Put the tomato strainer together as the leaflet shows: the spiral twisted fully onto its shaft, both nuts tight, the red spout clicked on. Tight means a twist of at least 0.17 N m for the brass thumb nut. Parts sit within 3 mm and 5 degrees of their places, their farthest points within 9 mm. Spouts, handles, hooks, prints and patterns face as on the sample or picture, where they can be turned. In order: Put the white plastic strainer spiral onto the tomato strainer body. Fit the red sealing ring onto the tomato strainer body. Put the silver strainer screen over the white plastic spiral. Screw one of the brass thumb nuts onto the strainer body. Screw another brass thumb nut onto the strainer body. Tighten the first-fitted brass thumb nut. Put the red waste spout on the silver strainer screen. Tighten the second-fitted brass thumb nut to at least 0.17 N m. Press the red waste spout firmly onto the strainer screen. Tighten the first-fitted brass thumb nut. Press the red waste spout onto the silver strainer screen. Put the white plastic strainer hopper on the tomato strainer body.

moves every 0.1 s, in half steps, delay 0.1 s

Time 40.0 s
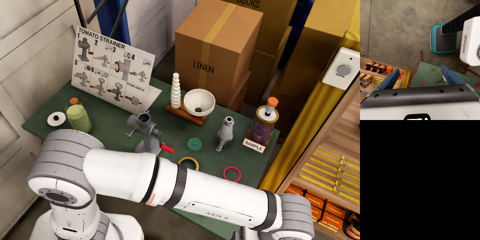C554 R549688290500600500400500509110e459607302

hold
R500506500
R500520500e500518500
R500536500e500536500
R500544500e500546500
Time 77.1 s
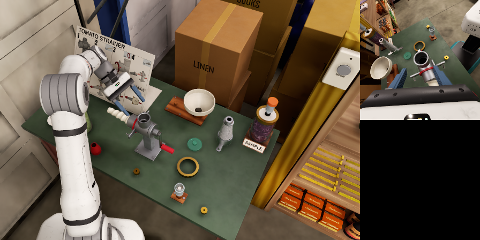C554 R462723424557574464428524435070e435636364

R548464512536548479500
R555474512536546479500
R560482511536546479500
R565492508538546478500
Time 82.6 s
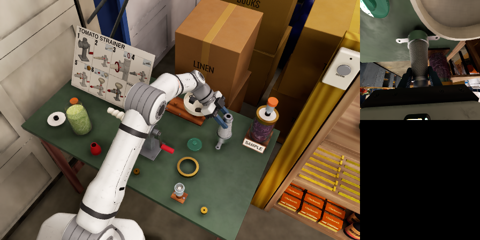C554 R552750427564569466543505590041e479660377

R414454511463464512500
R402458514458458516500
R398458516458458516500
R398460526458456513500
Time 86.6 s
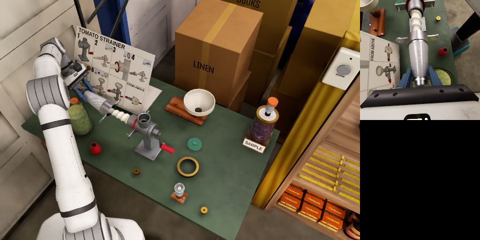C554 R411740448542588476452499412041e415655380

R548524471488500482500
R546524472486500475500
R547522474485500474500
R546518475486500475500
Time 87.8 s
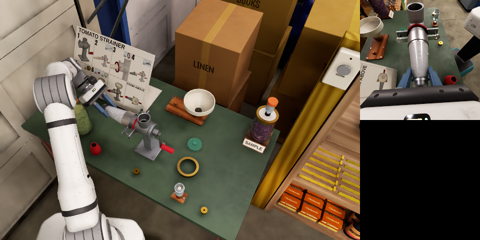C554 R434747435561571465452498412041e419655381

R515498490
R515498490
R512496492
R510498493
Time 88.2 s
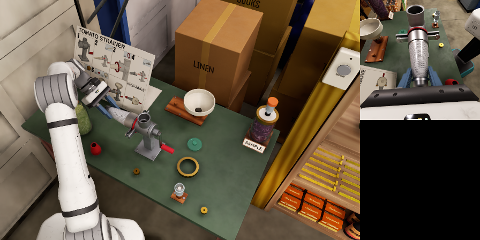C554 R437747434561571465452498412041e421653380

R508498495
R507498496
hold
hold
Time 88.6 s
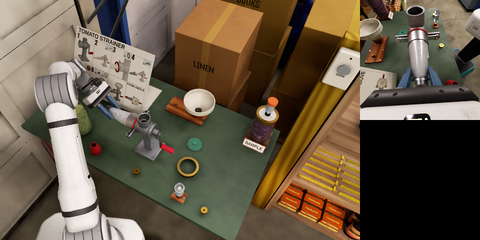C554 R438747433561572466452499412041e422652379

R502498499499500498500
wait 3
R500498500
hold
hold
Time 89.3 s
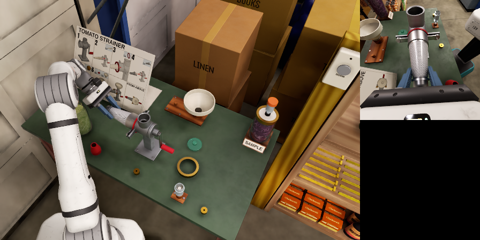C554 R438747433561572465452498412041e422652379

hold
R500498500500500500510
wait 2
R499500498
hold
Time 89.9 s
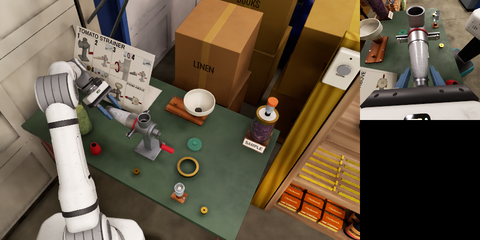C554 R438747433561572465452498412051e422652379

hold
R502498499500500500515
R502488499
R501474497500500500482
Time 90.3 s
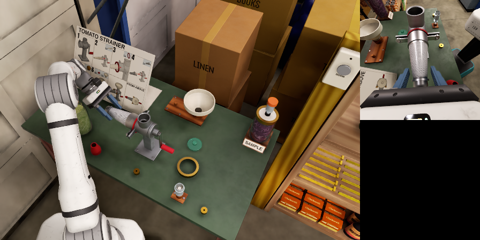C554 R438747433561571465452498412060e421652379

R498452494502498503500
R499436484504498509500
R508430461510496522500
R517438439514494536500
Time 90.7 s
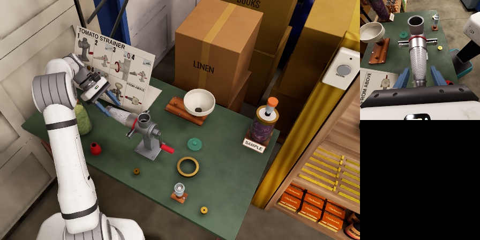C554 R438738432559574467453498412051e423646374

R524456415518494546500
R526476400518494553500
R524498394517496556500
R523512392517496556500
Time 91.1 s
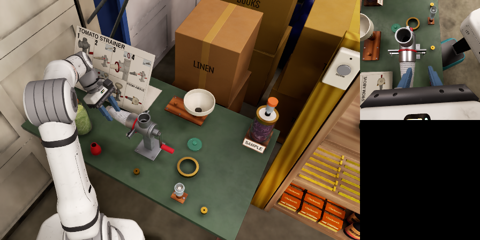C554 R442729416534592479458494409042e434627349

R525528395518496553500
R527542402519496552500
R528560415518496550500
R532574432518496546500
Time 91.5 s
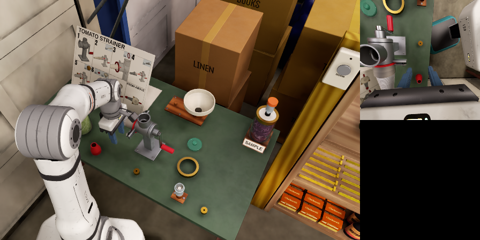C554 R448734393495600492463491407042e442619324

R536588456520498542500
R537596476521500536500
R536600493521500532500
R534594504519500526500
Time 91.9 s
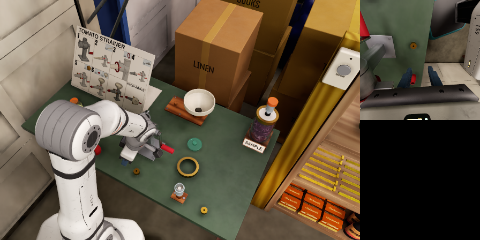C554 R455752383465593506466494406042e452621330

R527572509516500518500
R519546507512500511500
R508520505
R501506502
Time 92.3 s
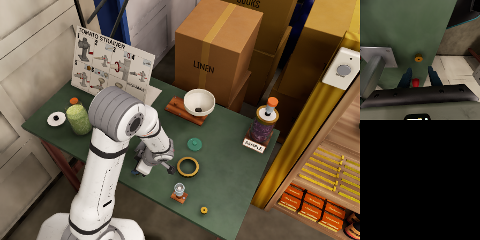C554 R461768384451585517467499406042e470630346

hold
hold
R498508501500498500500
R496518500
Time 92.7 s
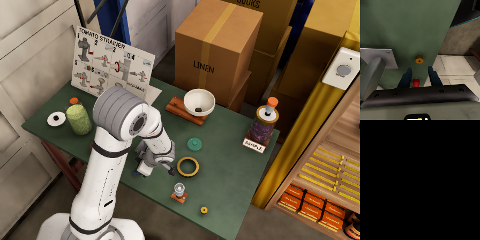C554 R461768384451585517467500406042e471631347

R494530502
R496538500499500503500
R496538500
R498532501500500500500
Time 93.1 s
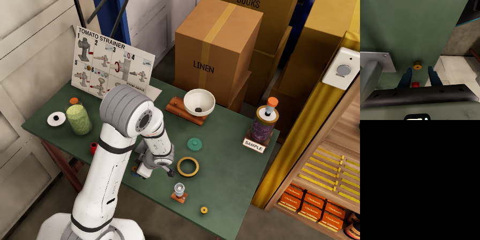C554 R460774384450585516468499405042e474635352

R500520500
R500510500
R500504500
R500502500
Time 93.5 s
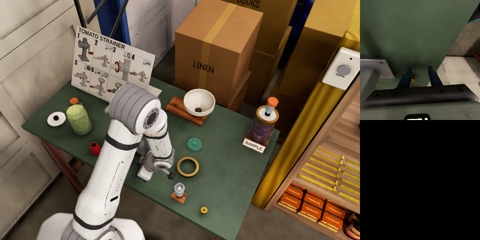C554 R460779384450585516468499405042e476639356

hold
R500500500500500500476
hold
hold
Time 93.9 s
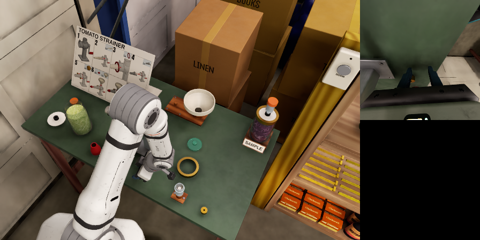C554 R460779384450585516468499405041e477639356

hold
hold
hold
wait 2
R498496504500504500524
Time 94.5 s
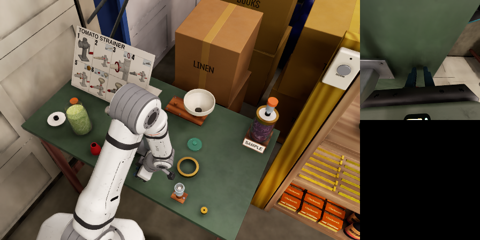C554 R460779384450585516468499405018e477639356

R493492512500510500500
R487484520500518500500
R482478528500526500500
R479476530500528500500
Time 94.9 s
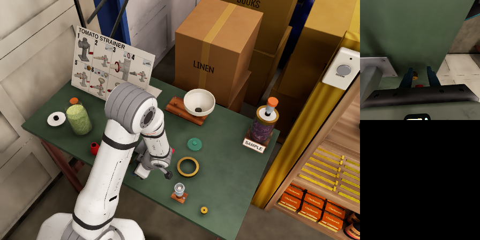C554 R458777387452585521459499409040e474637355

R481478529500528500500
R485482524500522500500
R491488515500514500500
hold
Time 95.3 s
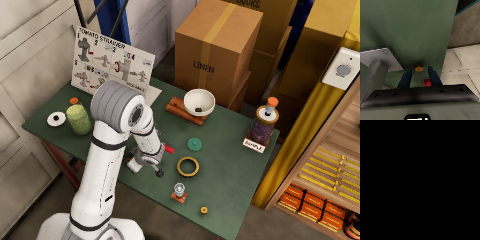C554 R454773393456585529443499418042e468634353

R499498503501502502500
hold
hold
R497506502
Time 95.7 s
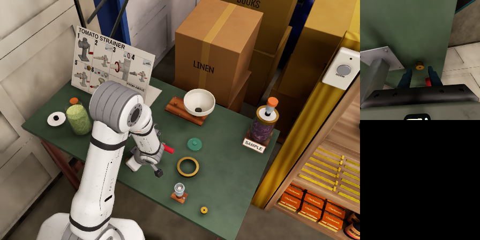C554 R454773393456585530442499419042e467633353

R493512504
R490518507
R488522510
R488524510
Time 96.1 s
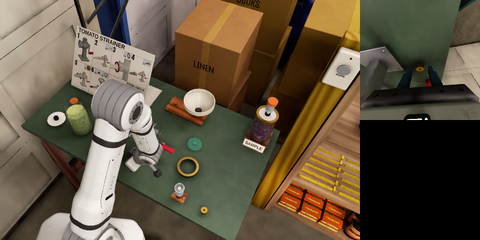C554 R452776394456585530442499419042e467635355

R490520507
R492512503
R497506502
hold
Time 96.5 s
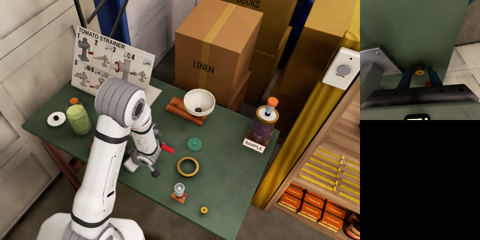C554 R450779396456585530442499419042e468638360

R500502500
R499500498500500500476
hold
hold
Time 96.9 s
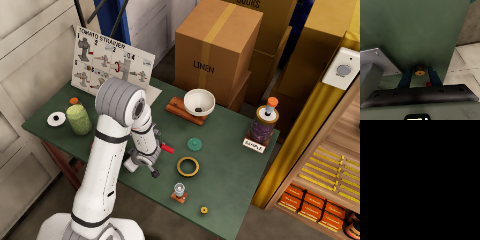C554 R450780396456585530442499419038e468638361

R500500500
hold
hold
hold
R500500500500500500504
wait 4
R502492496
R504480488499500498500
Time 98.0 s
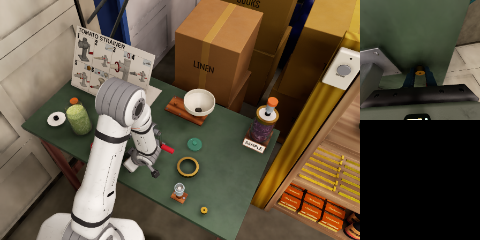C554 R450780396456585530442499419025e468638361

R503460475496498498500
R496438464491496497500
R484416460483494492500
R474404460475490487500
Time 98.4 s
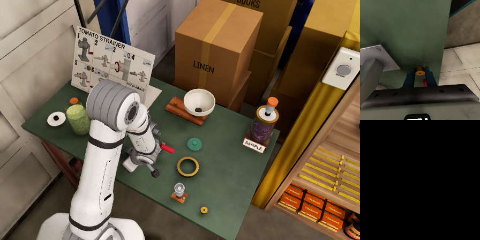C554 R451772391457586527443497418025e464631351

R473400477472488482500
R479402497473486480500
R485402524471484474500
R490404547471484466500
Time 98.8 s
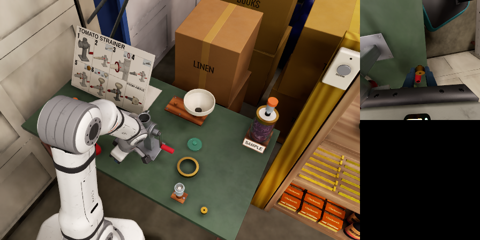C554 R446751387467594508449489415025e448620330

R498414570471484462500
R506426587471486459500
R515444600472488456500
R519458607472488454500
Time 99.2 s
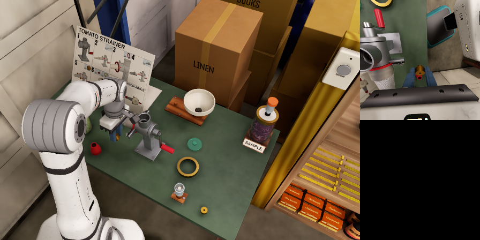C554 R445733400493599485455484412025e442621333

R525478612471488452500
R531496614472488449500
R537520605471488447500
R539540589471488447500
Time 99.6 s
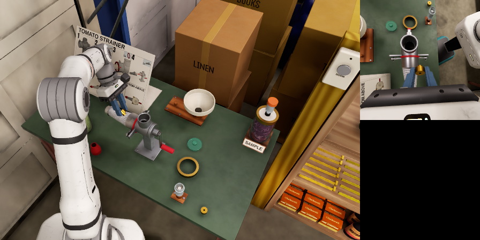C554 R450727423529590467456481412025e437632359

R540564565471490447500
R538580540470494450500
R529572519475496461500
R519554507484496475500
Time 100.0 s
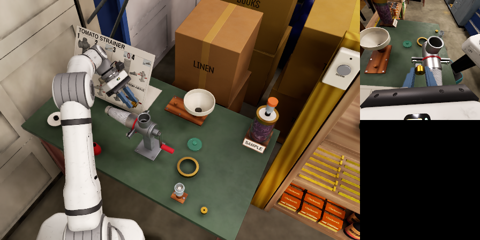C554 R458738438561564453454480413025e432655384

R509528499491498487500
R503512498
hold
hold
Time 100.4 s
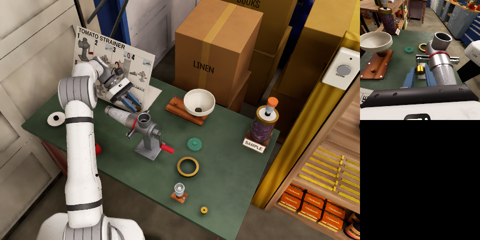C554 R461745439569551449453479414025e430665390

hold
hold
R502500499
R505498497
R508498495
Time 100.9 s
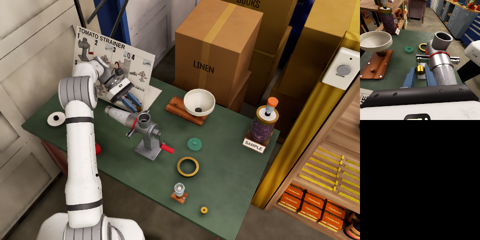C554 R461745438569552449453479414025e430665390

R510500493503500501500
R513500494
R513500494
R510500493
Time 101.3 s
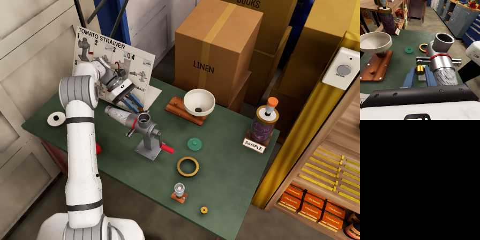C554 R463745437569552450453479414025e431663389

R508498495
R507498496
hold
hold
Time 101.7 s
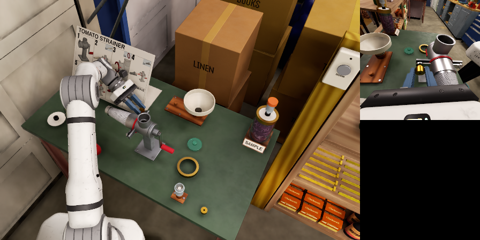C554 R464745436569552450453479414025e432662389

R503500498500500500510
R503500498500500500503
R504500500
R504500502497498499500
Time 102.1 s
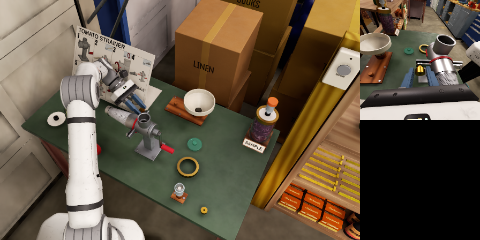C554 R465745436569552450453479414028e432662389

R504510502
R501528497
R500532493
R498520489
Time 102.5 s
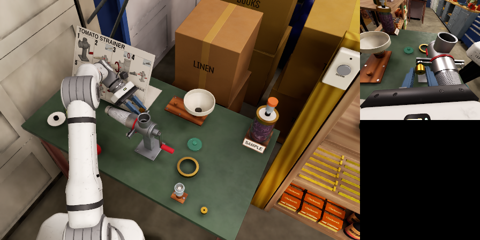C554 R465749436569552449453478414028e432664390

R497490492
R501456502
R505448508
R507468510
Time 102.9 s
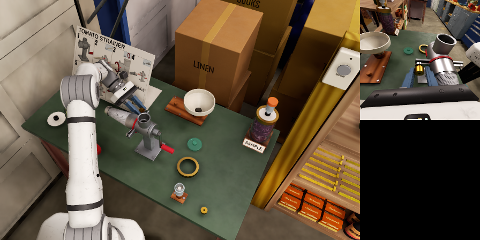C554 R465745436569552450454478414028e432662389

R502508506
R499544498
R493550490
R493528490
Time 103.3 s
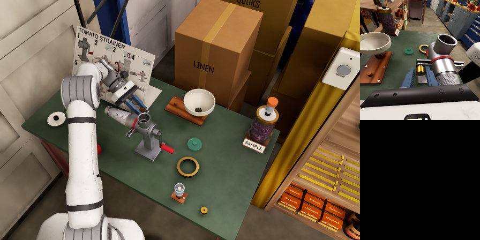C554 R465748436569551449453478414028e433663389

R496492493
R501454502
R505448508
R505468511
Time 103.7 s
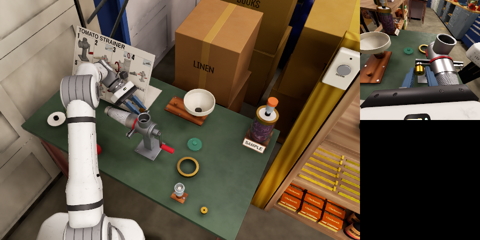C554 R465745436569552450454478414028e432662389

R502508506
R499546498
R495550489
R495528489
